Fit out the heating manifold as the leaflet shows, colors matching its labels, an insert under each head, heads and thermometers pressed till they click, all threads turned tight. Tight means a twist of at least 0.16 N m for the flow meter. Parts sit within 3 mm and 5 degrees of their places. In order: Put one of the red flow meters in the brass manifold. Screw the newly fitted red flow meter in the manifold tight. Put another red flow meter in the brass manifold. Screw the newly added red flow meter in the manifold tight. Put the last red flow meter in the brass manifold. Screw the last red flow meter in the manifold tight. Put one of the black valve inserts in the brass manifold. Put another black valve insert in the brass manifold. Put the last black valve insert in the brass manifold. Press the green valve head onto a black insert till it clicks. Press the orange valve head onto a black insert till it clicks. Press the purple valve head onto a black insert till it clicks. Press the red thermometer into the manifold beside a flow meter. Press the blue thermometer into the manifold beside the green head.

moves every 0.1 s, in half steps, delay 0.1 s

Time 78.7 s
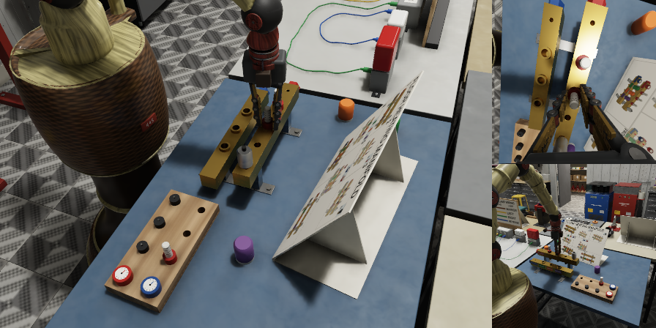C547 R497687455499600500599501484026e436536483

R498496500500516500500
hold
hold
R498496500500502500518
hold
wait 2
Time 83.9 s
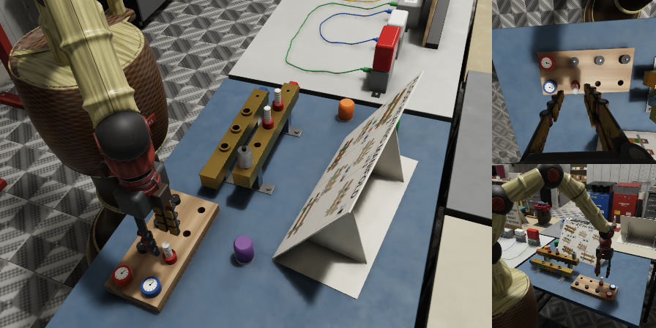C547 R442691376499600501541500591044e411545442

hold
R500498504
R500508506
R502524506
R502546506
R502558506
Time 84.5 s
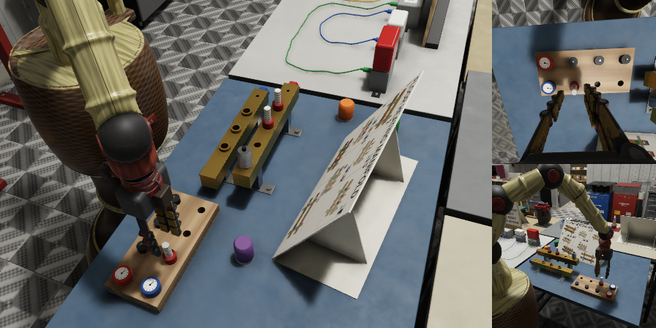C547 R442693377499600501541500591044e411546441

R502554504
R500542504
R500526504
R498516504
R500504500
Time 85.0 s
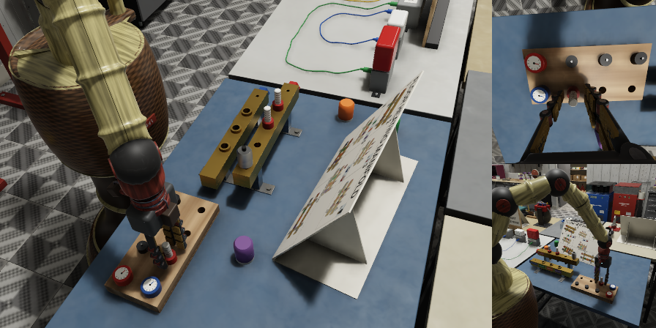C547 R442706378499600501541499591044e414554436

R500500502
hold
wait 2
R498496502500500500460
R498498502500500500460
R500498502500500500460
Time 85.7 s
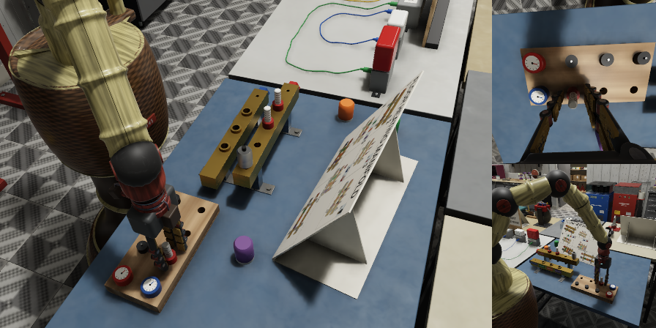C547 R442707377499600501541500591044e414555436

hold
R500496502500500500460
R500496504500500500464
hold
R500496504
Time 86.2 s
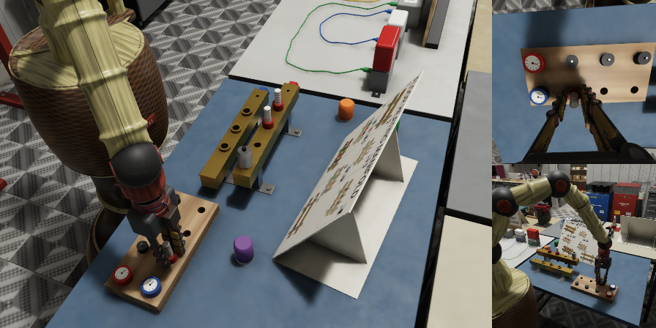C547 R442707377499600501541499591027e414555435

hold
hold
R500486504
R500472504
R499448510
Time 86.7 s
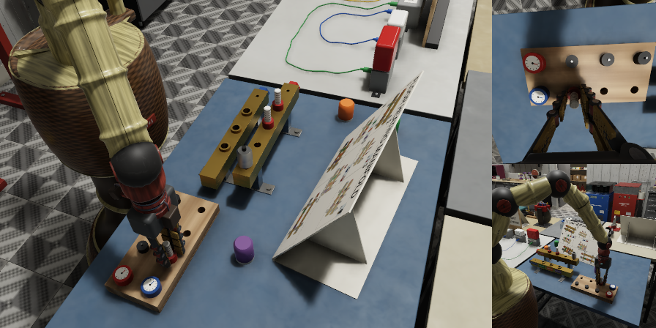C547 R442707377499600501541500591026e414555436

R502428522
R506420545
R514422569500498500500
R523432588
R530440597
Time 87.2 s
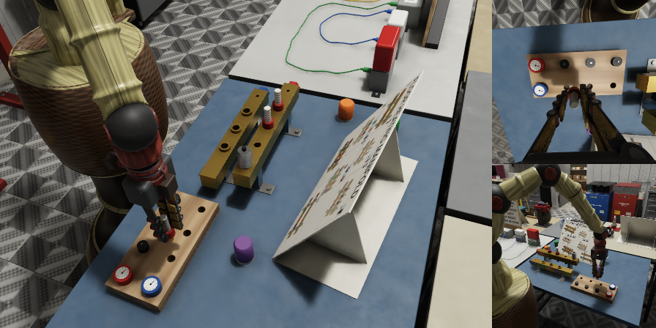C547 R444691385499600500540500591026e412542447

R536448599
R544454598
R552458597
R561460593
R569462588502498498500
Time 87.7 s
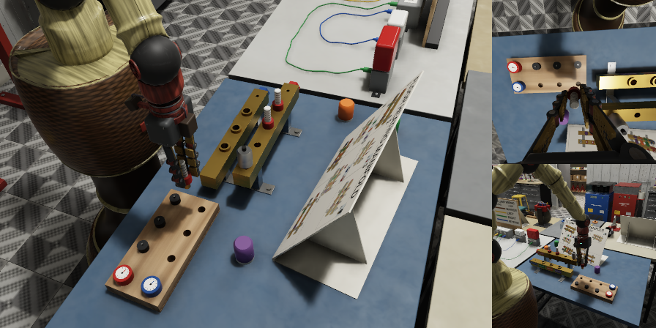C547 R454678410499600500540501592026e412530466

R575466584
R584470577
R590476572
R591488562
R590504553
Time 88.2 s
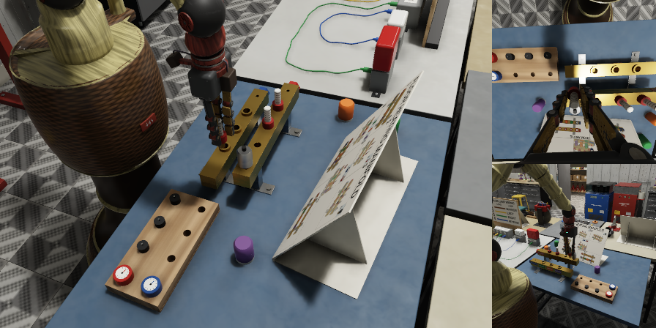C547 R474671430499600500539501592026e417526478

R575520540
R552532524
R525536510
R508530503
R500518500
